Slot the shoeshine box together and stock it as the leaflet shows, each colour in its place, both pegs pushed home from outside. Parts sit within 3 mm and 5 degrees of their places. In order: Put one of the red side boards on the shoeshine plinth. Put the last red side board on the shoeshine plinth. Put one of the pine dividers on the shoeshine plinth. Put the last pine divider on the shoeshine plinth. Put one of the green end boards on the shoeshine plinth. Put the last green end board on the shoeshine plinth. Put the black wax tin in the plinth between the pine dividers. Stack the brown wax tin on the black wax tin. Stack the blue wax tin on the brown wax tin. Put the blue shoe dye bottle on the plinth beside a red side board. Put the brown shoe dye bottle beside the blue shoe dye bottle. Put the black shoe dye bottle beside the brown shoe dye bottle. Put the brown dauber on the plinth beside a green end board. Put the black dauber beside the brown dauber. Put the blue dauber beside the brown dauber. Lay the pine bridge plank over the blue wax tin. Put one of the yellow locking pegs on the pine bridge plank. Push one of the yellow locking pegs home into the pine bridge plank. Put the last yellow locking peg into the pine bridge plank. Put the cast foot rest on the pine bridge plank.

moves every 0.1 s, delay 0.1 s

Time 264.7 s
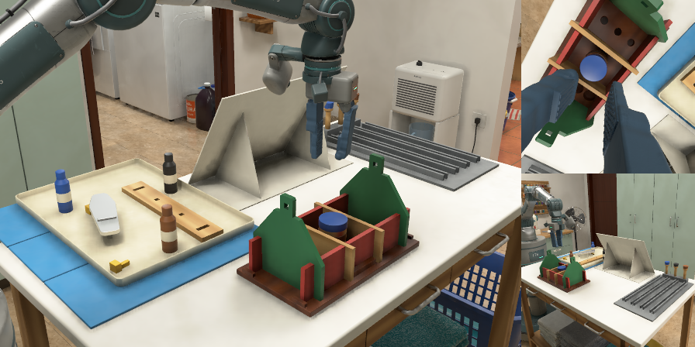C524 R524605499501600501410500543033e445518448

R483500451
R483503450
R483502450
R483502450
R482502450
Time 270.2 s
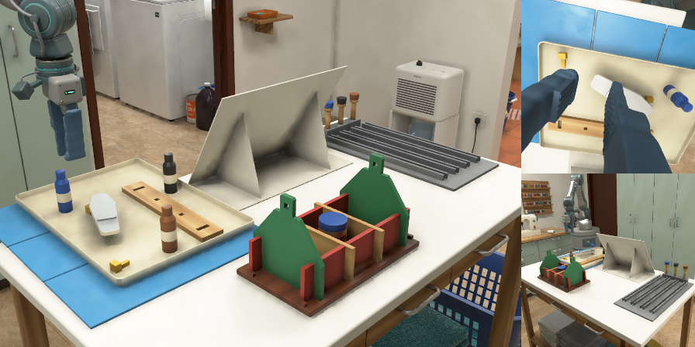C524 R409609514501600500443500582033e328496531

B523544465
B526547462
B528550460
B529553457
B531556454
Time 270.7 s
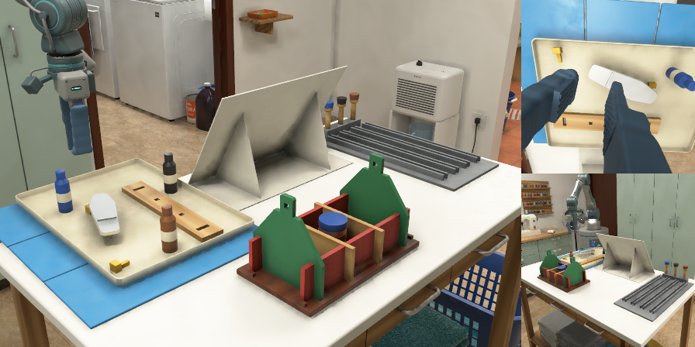C524 R412609521501600500455500589033e335496550

B533559452
B534561451
B534563450
B535564448
B537565447
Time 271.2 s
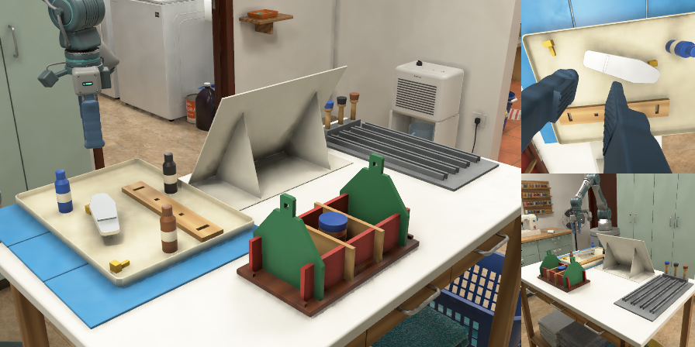C524 R418609531501600500474500596033e347496573

B538566447
B537566446
B537566446
B537566446
B537565447
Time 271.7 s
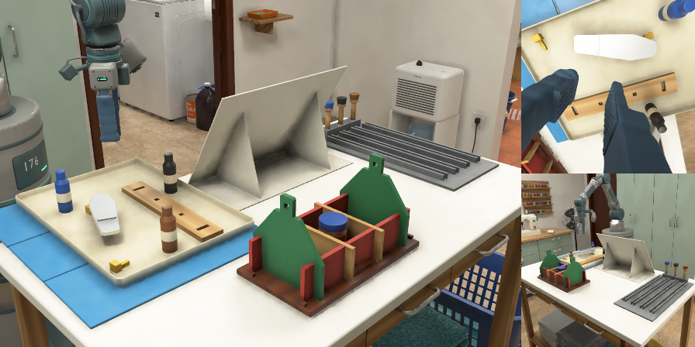C524 R426609538501600500491500600033e365496594

B536564448
B535563449
B534561450
B533559452
B532557454
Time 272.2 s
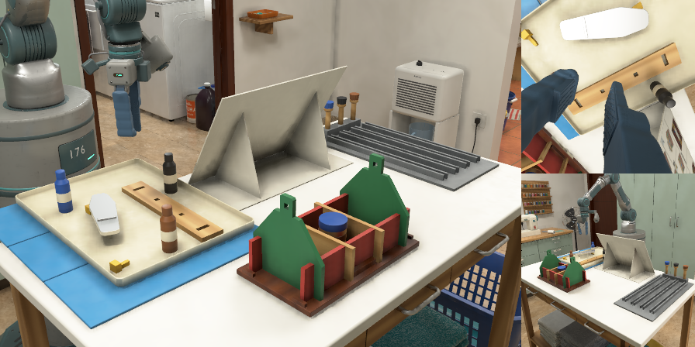C524 R435609545500600499510500599033e386496611

B530554456
B528551459
B526548462
B524544464
B522540467
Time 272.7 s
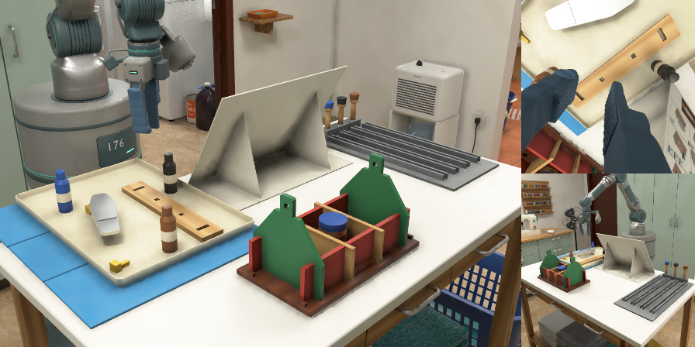C524 R443609549500600499526500597033e404496621

B520537471
B517533474
B514528477
B512523481
B510518486
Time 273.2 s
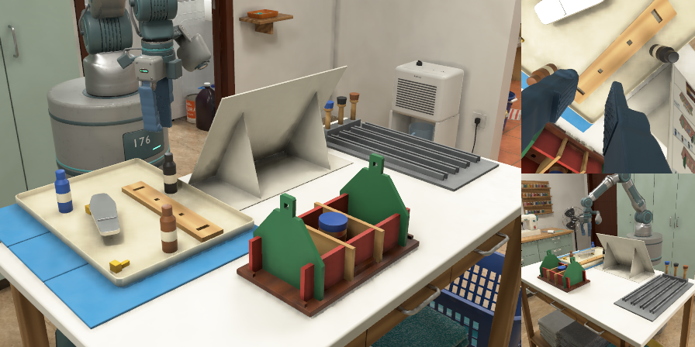C524 R449609550500600499535501594033e416496626

B507513490
B504509493
hold
hold
hold
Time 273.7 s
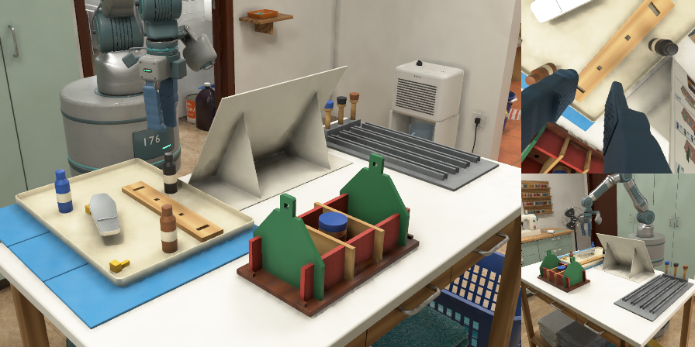C524 R450609551500600499538501593033e419496627

hold
hold
hold
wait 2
B507505495
B519513485
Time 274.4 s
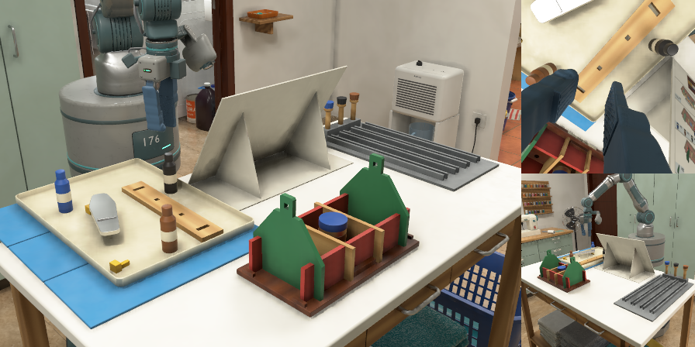C524 R450609551500600499538500593033e420496627

B531522475
B540528469
B543530466
B540528468
B532522475
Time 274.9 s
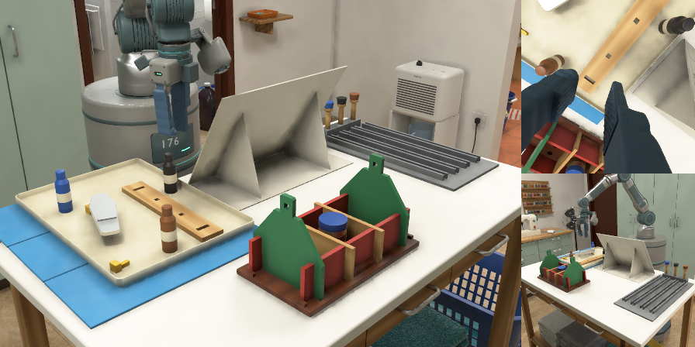C524 R459609542500600499547501588033e437496620

B520514485
hold
hold
hold
hold
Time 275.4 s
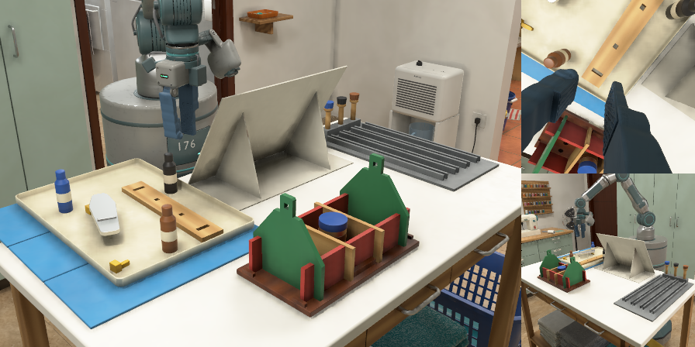C524 R461608539500600499550501586033e441496619

hold
hold
hold
R487502506499501498500
R472506510498501497500
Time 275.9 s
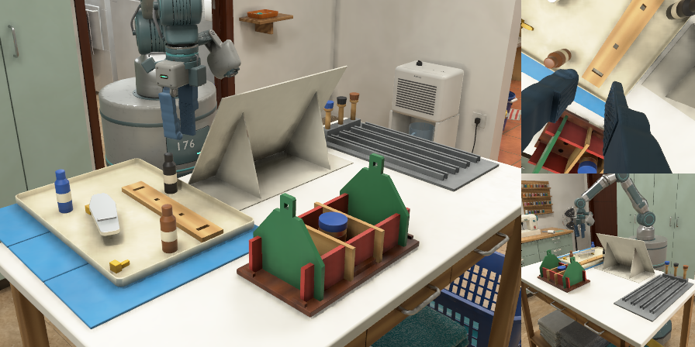C524 R461609538500600499550500586033e441496619

R459508514497502495500
R453509516496502494500
R450510517496502494500
R449511518496502494500
R450511517496502495500
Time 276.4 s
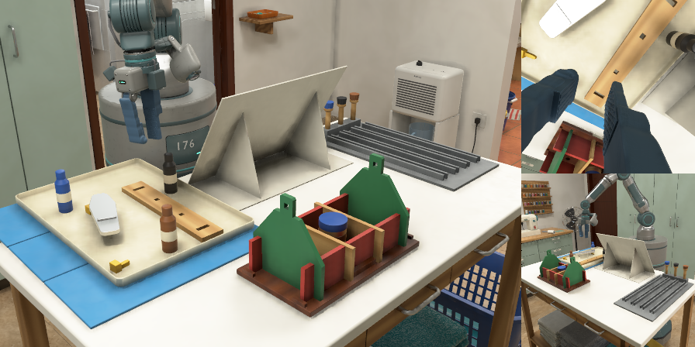C524 R438614545511599493553500585033e428491625

R450511517496502495500
R450511517496503495500
R449511517496503495500
R450511517497502495500
R450511517497502495500
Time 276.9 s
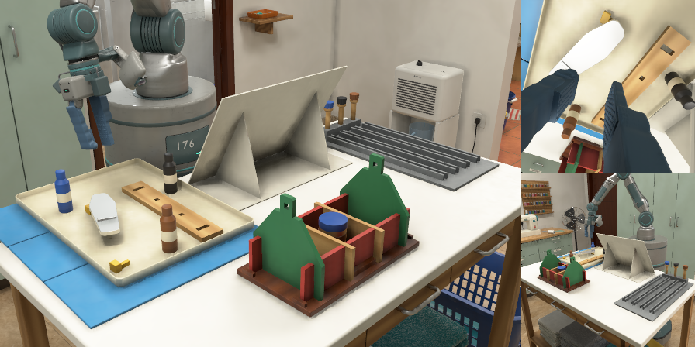C524 R410621553521597485557500582033e414492627

R453513516496502495500
R458515515496502496500
R473519510498501498500
R488521505499501499500
R498514502
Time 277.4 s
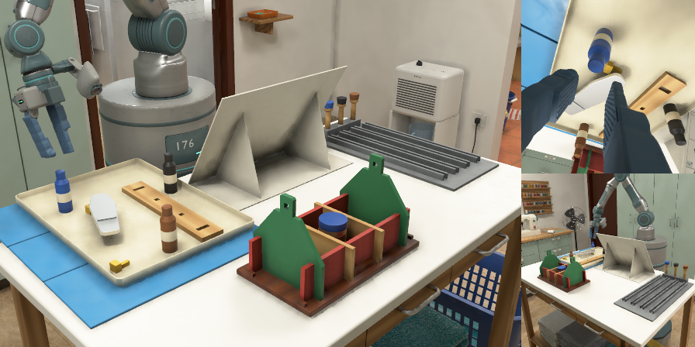C524 R390630560528594480559500581033e401496624

hold
hold
hold
R500503497501500501500
R500507494
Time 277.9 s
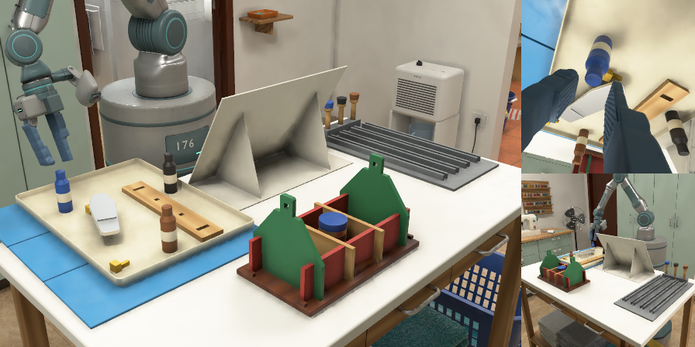C524 R389633559527594480560500580033e400497623

R500513496
R499517499
R499514501
R498508499
R499503500
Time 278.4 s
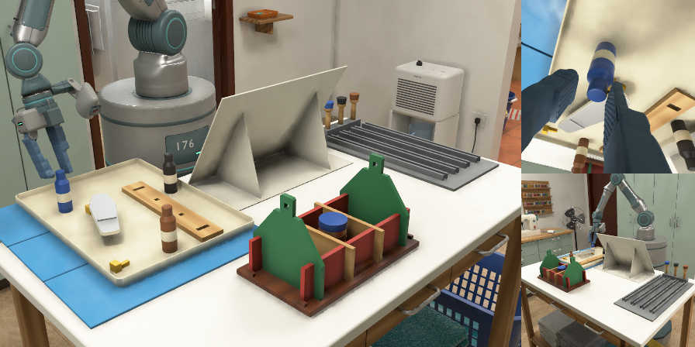C524 R389640557527594480560500580033e398502617

R500500501
hold
R500498501500500500467
hold
hold
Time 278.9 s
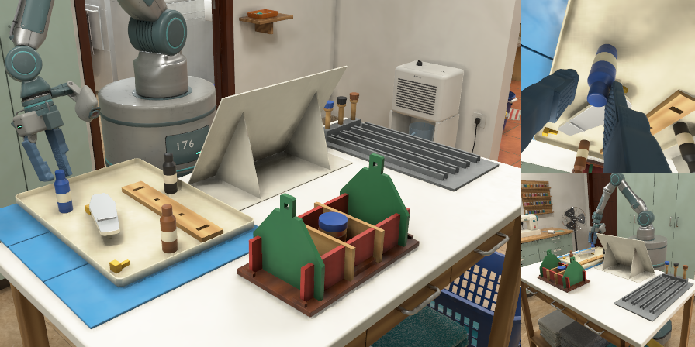C524 R389641557527594480560500580032e397502617

R501499502
hold
hold
R500498501
R500492501
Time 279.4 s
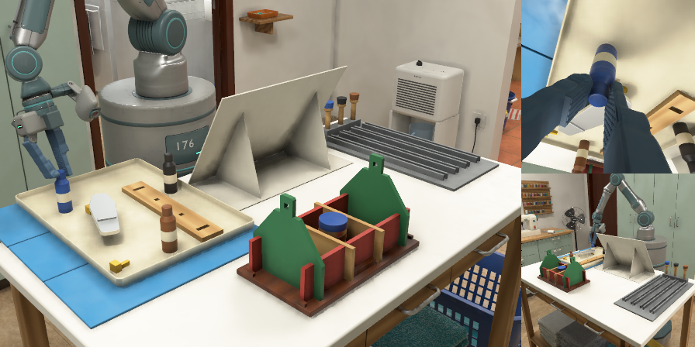C524 R389641557527594480560500580019e397502617

R501483501
R508469500
R518461498500499500500
R533465495500498500500
R545475492500498500500
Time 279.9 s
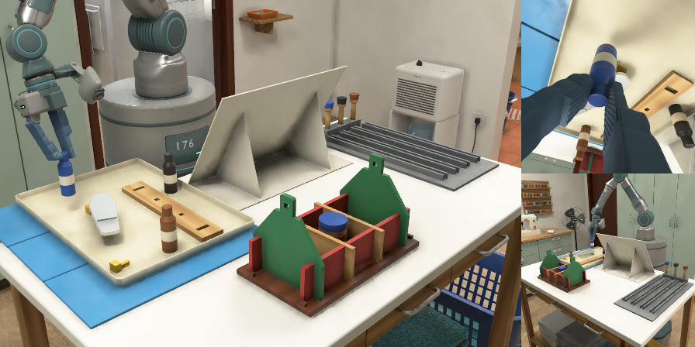C524 R399625555527594481558500581019e406494625

R551481490500498500500
R552482490499497499500
R552483490499497499500
R552484491
R553484491500498499500
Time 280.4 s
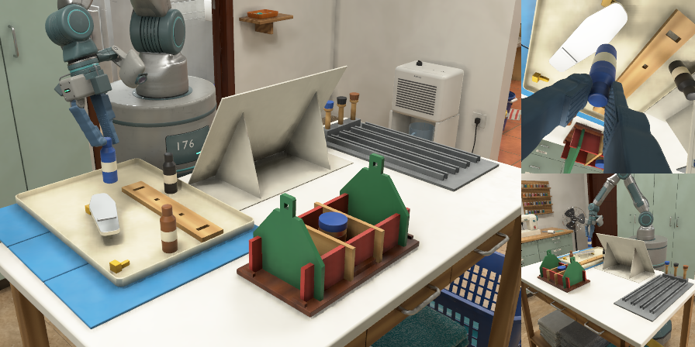C524 R427617550527595482555500583019e420490629

R553485490500497499500
R553487490499497499500
R553489490499498499500
R554490490499498499500
R554491490500497499500
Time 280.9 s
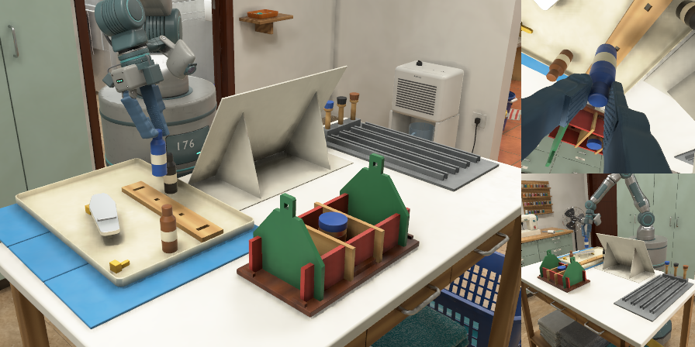C524 R453612545528594482552501585019e431490629

R554492490500497499500
R554494490
R555496490499498499500
R555497489499497499500
R554499488499497499500
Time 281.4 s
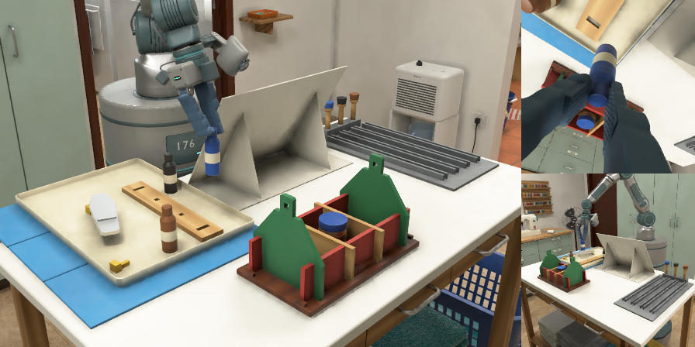C524 R482609539529594484548500588019e442493624

R554500488499497499500
R554501487499496499500
R554502486500496499500
R553504485500496499500
R553504485499496499500
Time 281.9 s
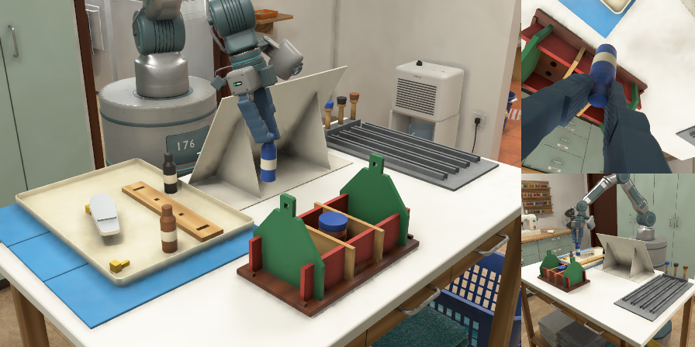C524 R511611532530594486542500591019e456502615

R552505484499496499500
R552506484499495499500
R552507483499495499500
R552507483499495499500
R551509482499495498500
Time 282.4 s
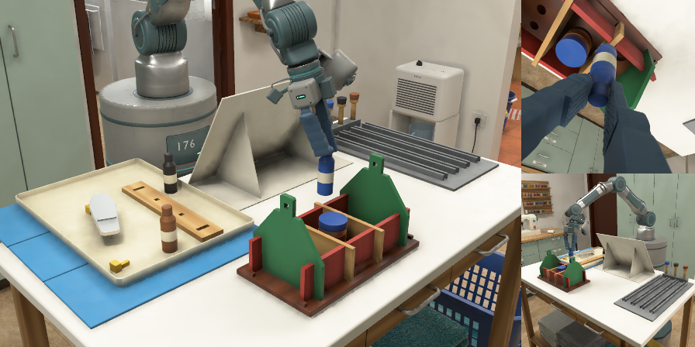C524 R540614523531594489534500594019e471518605

R549513482499495498500
R540524485499496499500
R529535489499497499500
R516536494
R505529498
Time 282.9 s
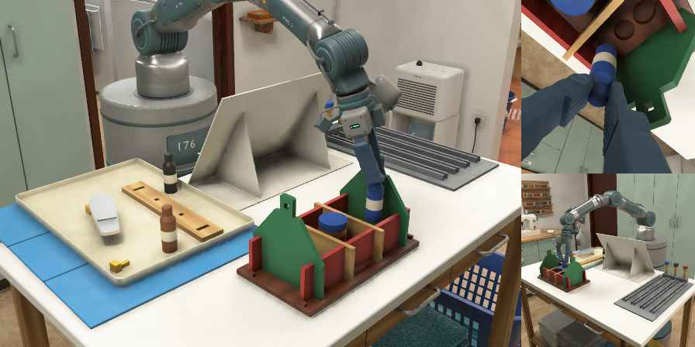C524 R559629516533594490528500596019e483541597

R499515500
R497504501
R498499501
hold
hold
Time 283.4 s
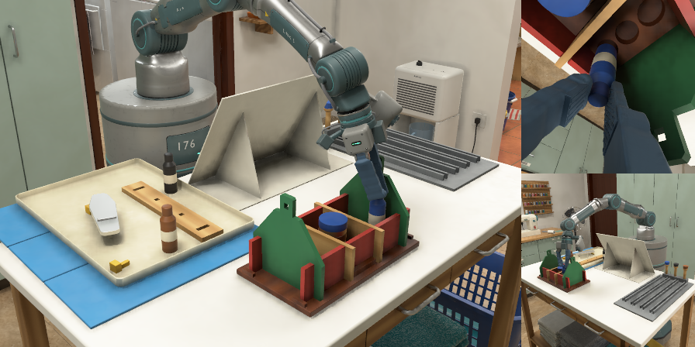C524 R559633516533594490528501596019e484542596

R498499500502500500500
R498500500503500500500
R498501500
R499500501501500500500
R499499501
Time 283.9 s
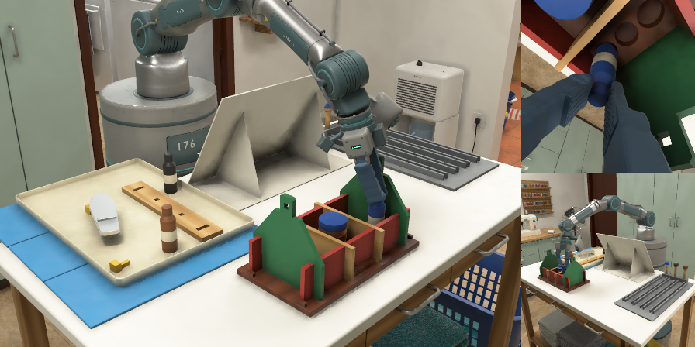C524 R559633515533594493528498596019e484545595

R499501501
R499503502
R499504502
R500504502
R500505501
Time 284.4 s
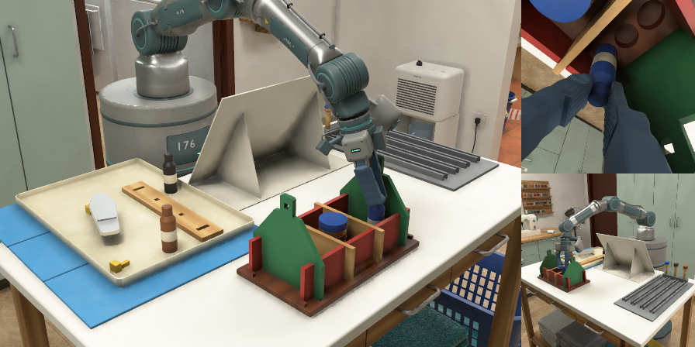C524 R559636515533594493528497596019e484546594

hold
hold
hold
R499498502
R499499502
R499503502
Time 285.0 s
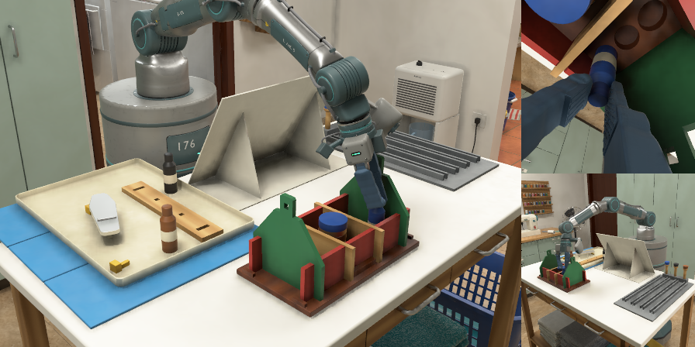C524 R559637515533594493528497596019e484547594

R499506501
R499506501
R499503501500500500514
R499501502500500500509
hold
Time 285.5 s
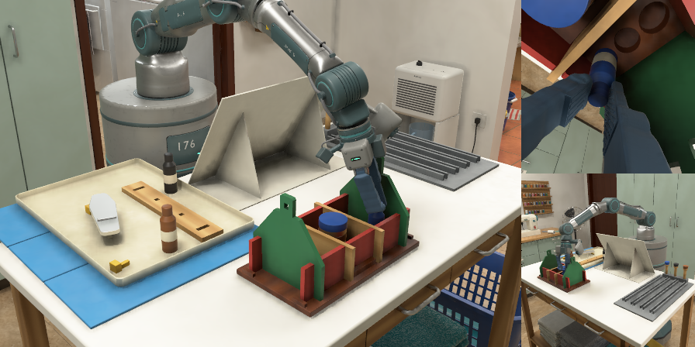C524 R559639515533594493528497596019e484548594

hold
R499498501
R499497502
R500494503
R500486503
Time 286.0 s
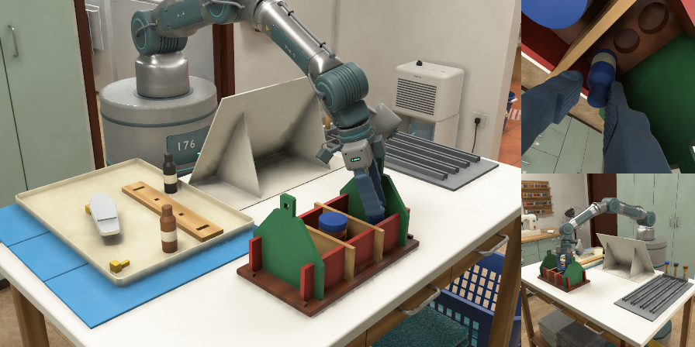C524 R559638516533594493528497596028e484548594

R498478502499500500505
R489474501500503500500
R477476501500507501500
R461483500500511502500
R448492500501514503500
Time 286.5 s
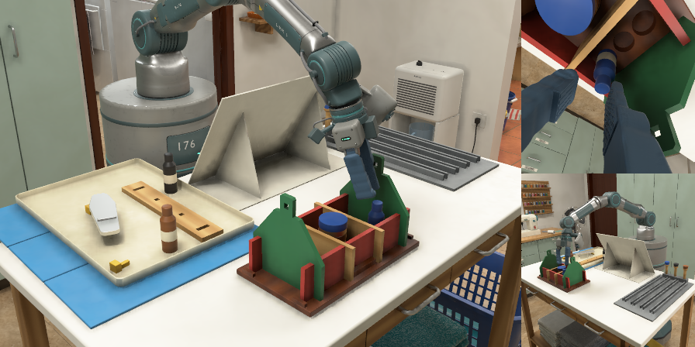C524 R550628516531594490537498593033e479535597

R442497499501517503500
R442498499501517503500
R443497499501517503500
R443497499502517503500
R443497500502517503500
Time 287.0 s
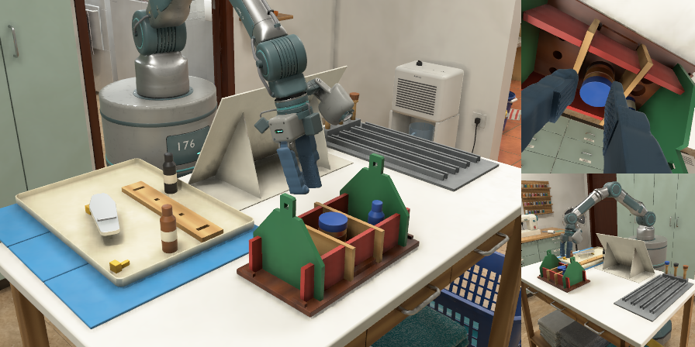C524 R519628514523596483564498577033e466520600

R442498500502517503500
R442497500502516503500
R443497500502517503500
R443497500502517503500
R443497500502517503500
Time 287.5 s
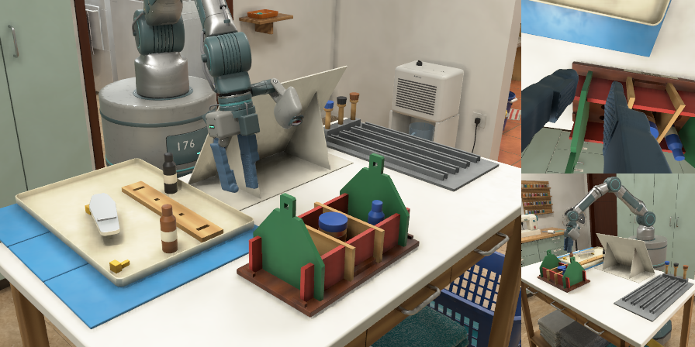C524 R488627513514597481584498553033e453513601

R443498500502517503500
R444497500502516503500
R448500501502515502500
R455503501502514502500
R471511501502509502500
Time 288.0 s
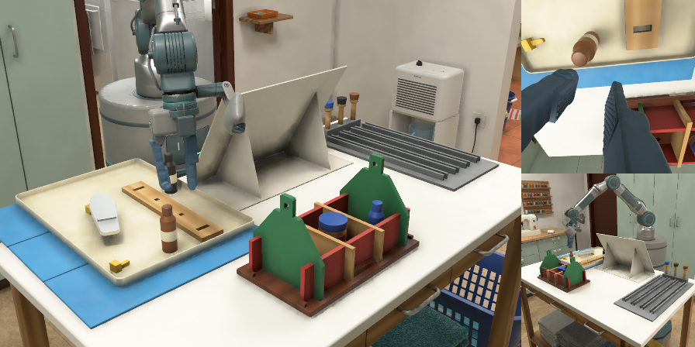C524 R460628513505598482596500527033e442510601

R487517501501504501500
R497513501
hold
R500498502
hold
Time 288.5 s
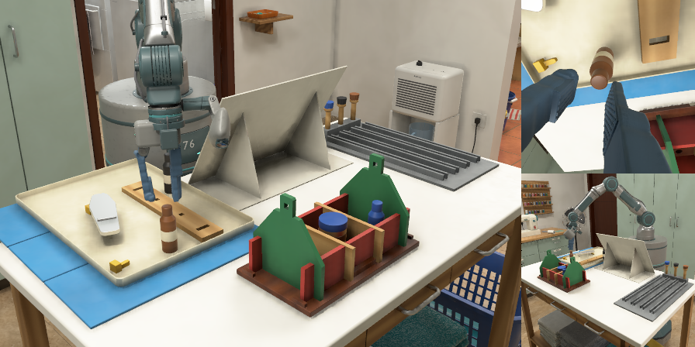C524 R456633512504599483597500523033e441512598

hold
R501503501
R501508501
R501514501
R500516501
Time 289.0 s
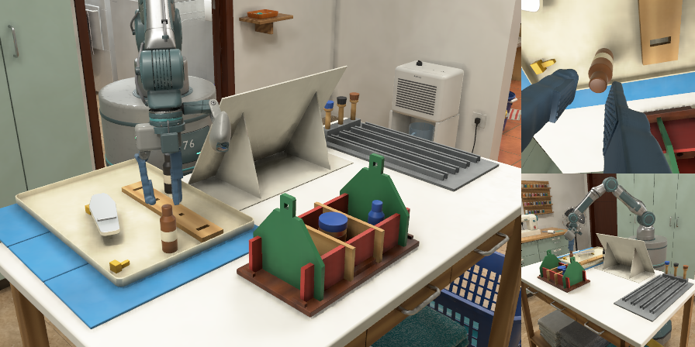C524 R457637512504599483597500524033e441514597

R499513501
R497508501
hold
hold
hold
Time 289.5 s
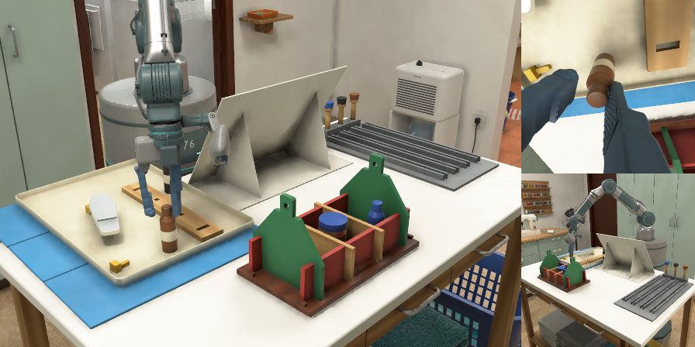C524 R456641512504599483597500524033e441516595

R500499501500500500467
hold
hold
R500498502
hold
hold
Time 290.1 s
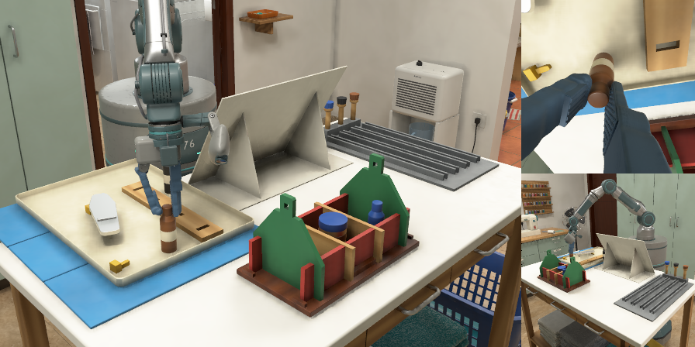C524 R456641512504599483597500524019e441516595

R500495501
R500488501
R500474501
R500459502
R504449502
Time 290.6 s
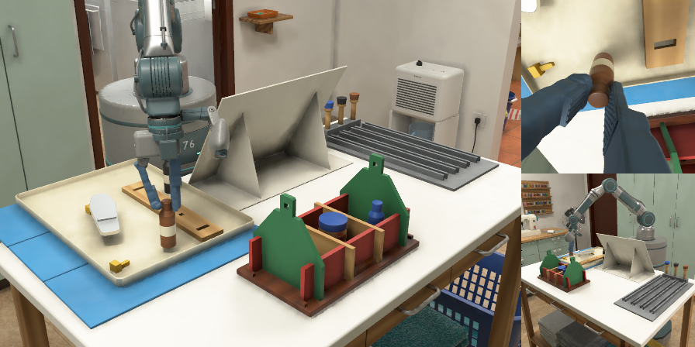C524 R456631512504598483597500524019e440512599

R510448502500499500500
R522459503500496500500
R538474504500494500500
R549488505500492500500
R554495506500491500500
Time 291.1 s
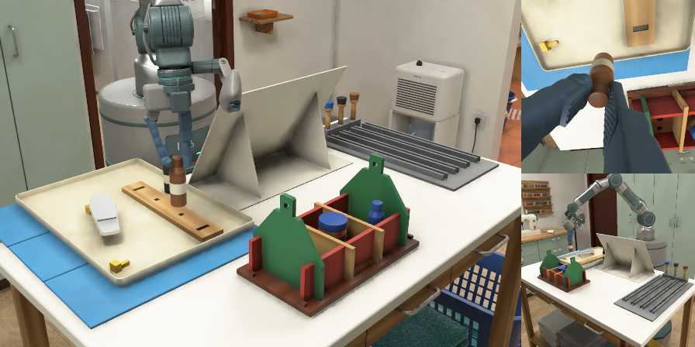C524 R468614513505598483596500530019e446506606

R554498507500491500500
R554498507500492500500
R553498507500492499500
R554499506500491499500
R554499506499491499500
